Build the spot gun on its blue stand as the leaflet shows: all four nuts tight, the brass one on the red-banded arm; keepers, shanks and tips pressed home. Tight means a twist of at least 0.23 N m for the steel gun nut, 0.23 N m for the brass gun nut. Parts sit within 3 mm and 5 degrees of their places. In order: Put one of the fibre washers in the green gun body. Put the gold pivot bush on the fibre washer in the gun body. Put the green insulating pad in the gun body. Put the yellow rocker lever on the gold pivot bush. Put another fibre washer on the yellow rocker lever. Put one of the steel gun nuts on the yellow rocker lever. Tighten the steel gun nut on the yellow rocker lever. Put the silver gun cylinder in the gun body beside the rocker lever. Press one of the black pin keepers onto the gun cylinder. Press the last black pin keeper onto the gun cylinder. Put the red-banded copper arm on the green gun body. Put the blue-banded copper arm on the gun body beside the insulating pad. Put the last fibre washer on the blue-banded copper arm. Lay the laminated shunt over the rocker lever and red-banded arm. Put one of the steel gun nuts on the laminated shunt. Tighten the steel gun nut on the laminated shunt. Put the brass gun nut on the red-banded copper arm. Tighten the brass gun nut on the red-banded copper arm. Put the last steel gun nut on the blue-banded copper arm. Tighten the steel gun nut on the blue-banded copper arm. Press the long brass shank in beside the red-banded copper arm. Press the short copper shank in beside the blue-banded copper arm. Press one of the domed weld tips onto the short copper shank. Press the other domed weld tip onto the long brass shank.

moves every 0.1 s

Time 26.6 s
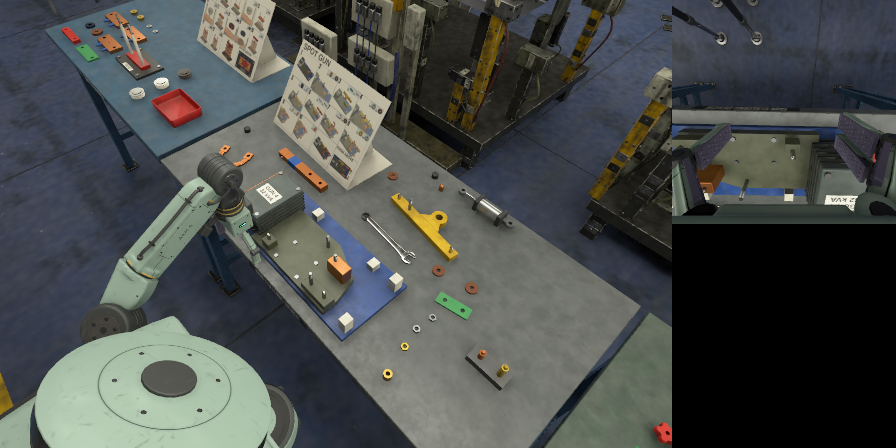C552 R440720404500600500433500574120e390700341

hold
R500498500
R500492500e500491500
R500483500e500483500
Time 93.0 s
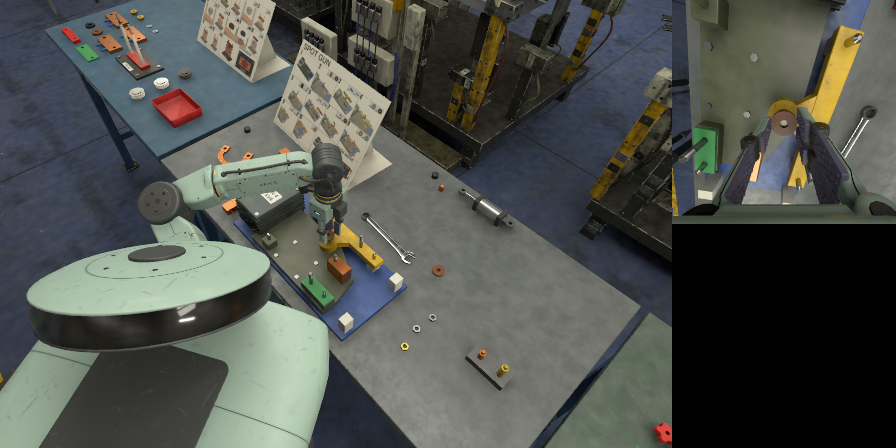C552 R493728421500600501559500581032e406683403

R500506500
R500506500500500499500
R500505500
R500505500
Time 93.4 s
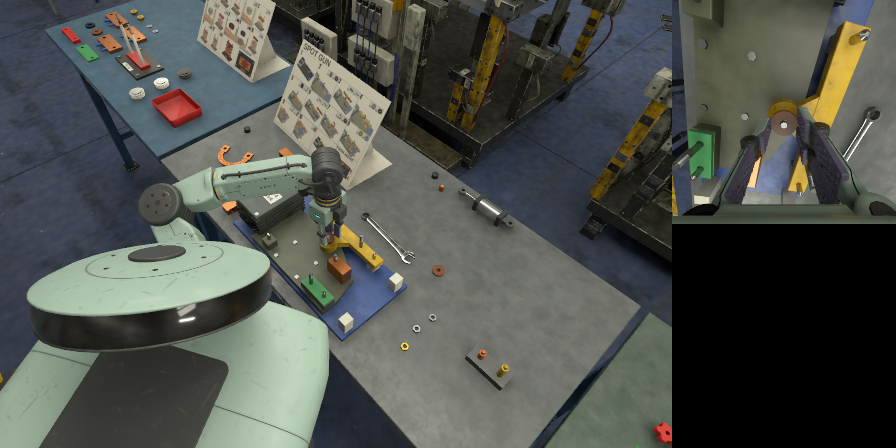C552 R493731421501600501559499581032e405685403

R500506500
R500506500
R500506500
R500504500
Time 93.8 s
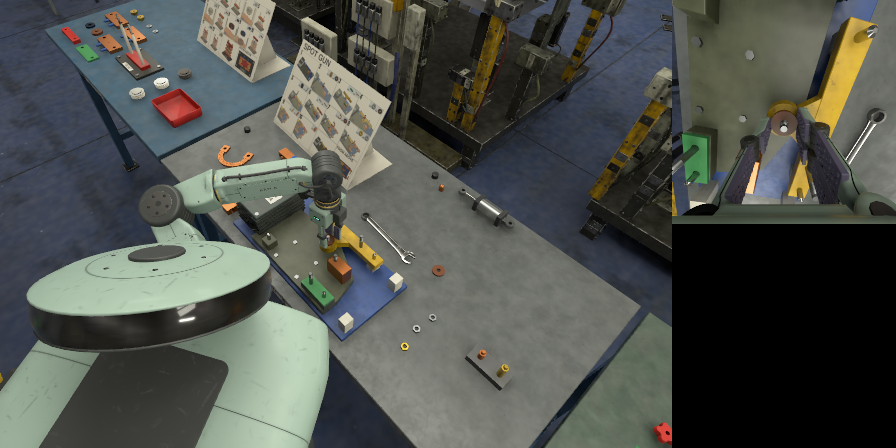C552 R493733421501600501559499581032e405686404

R500502500
hold
hold
R500501500500500500514
R500501500500500500512
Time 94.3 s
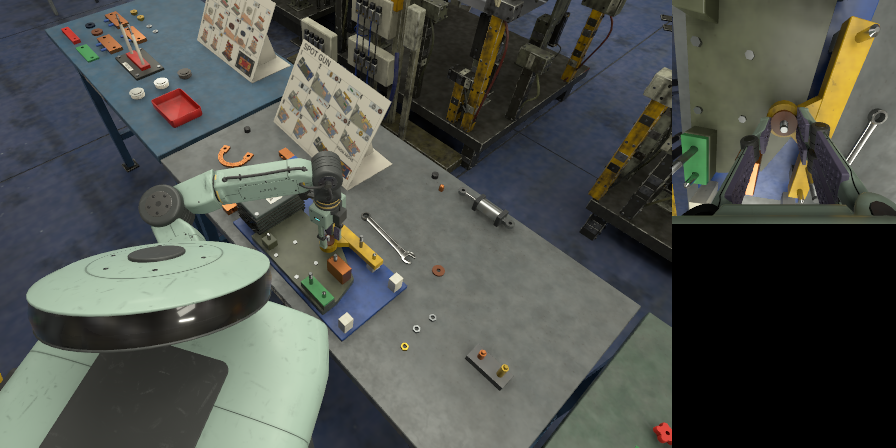C552 R493734421500600501559499581033e405686404

hold
R500497501
R503486502500500502500e508488501
R509477506500499505500e520479505
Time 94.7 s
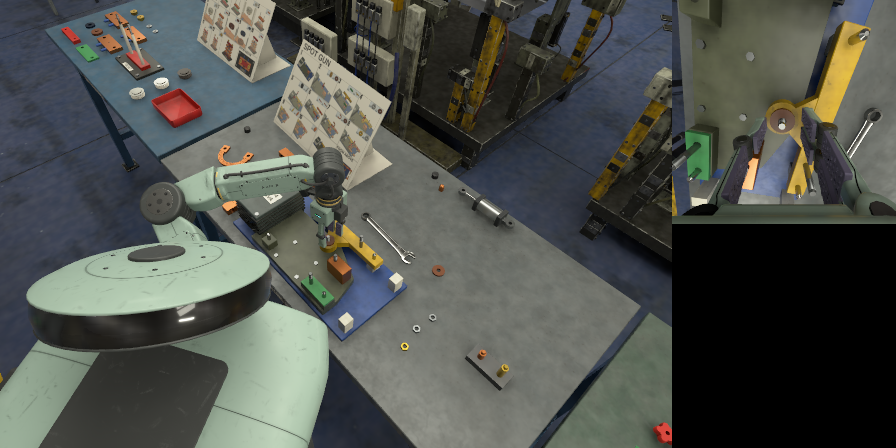C552 R494730421498600501559500581044e406684404

R524479515500498511500e545473515
R538486525500498517500e571472522
R546497530502498520500e586479521
R550503531504498520500e591490516
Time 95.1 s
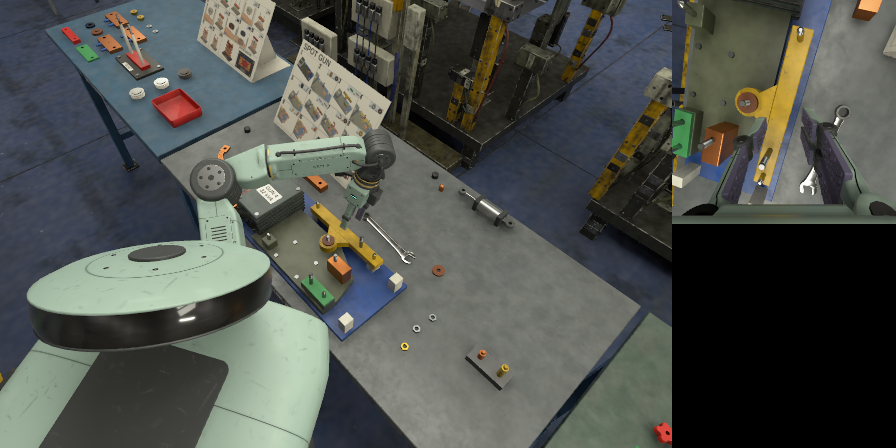C552 R508725431478597500555512582044e433674412

R552502527505499519500e591498508
R554500522506500516500e588501500
R548498515506501512500e575498491
R538497510505501509500e559493484
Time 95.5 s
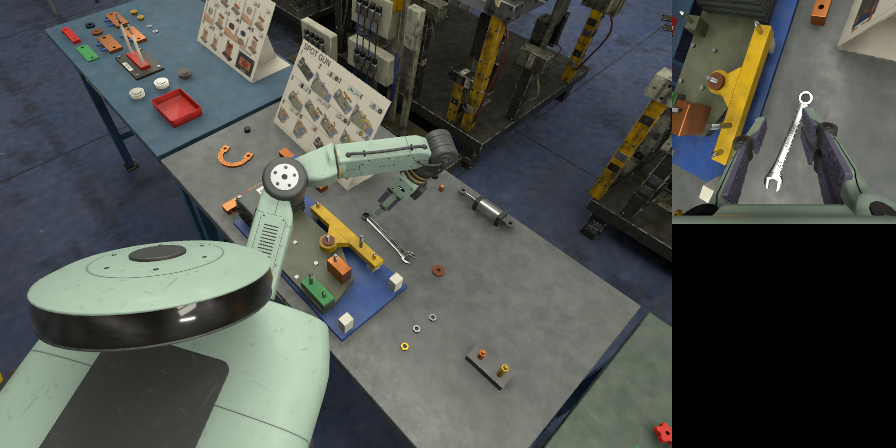C552 R529725440455589505550521584044e470674412

R522497505504501505500e534494488
R508499502e510497495
hold
hold
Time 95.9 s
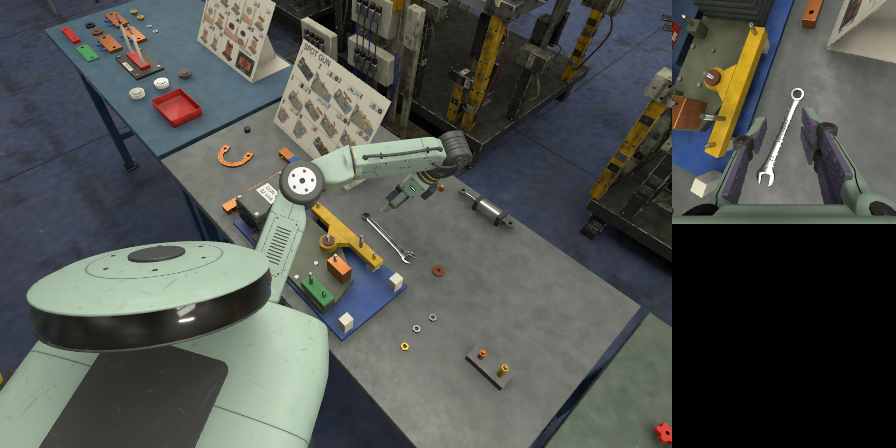C552 R535725442451587509550520584044e479672409

B501500500
B509500500
B522499500
B538498500
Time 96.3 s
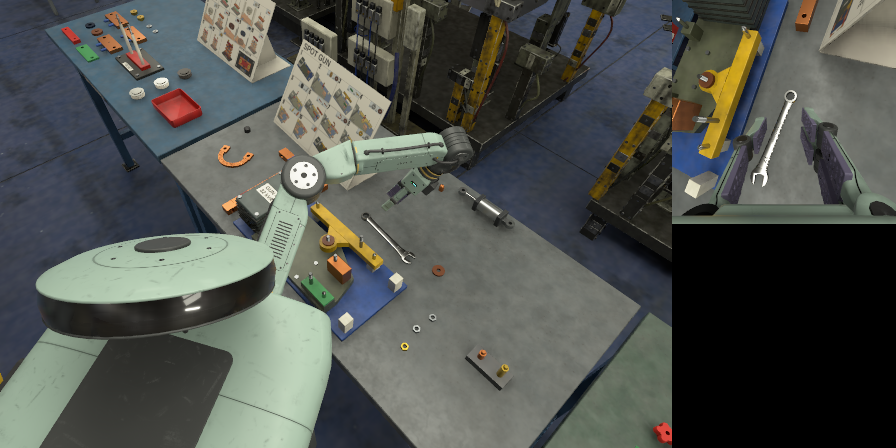C552 R537724447451587509550519584044e480672413

B549497500
B555497500
B555498500
B551498500
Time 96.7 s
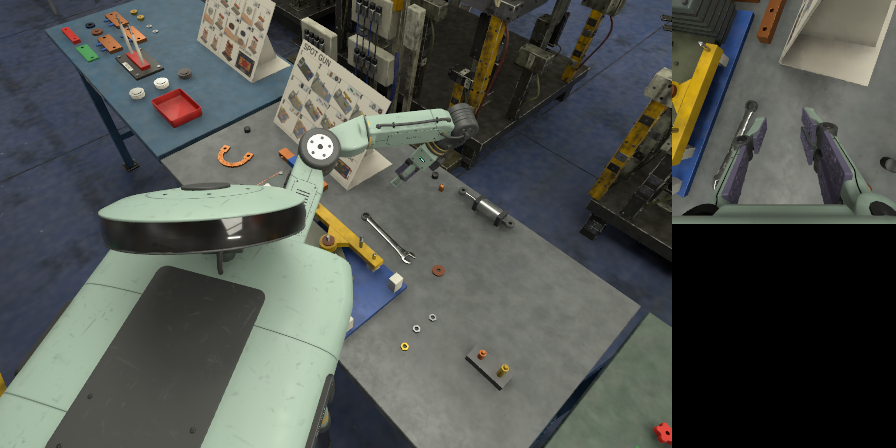C552 R545725470451587509550520584044e488672435

B540498500
B526499500
B510500500
hold
